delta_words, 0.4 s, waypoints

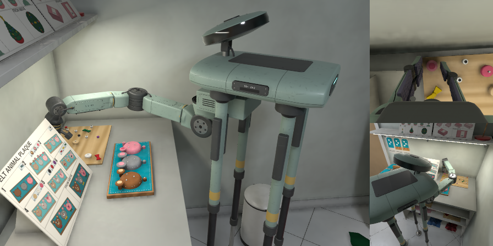R -605 705 1144, -31 95 -2, -5 0 100, 41. Base. Camera 752, 0 43 90, 100 -1 0

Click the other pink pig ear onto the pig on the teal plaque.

R left 1 down 13 away 1 B500500500
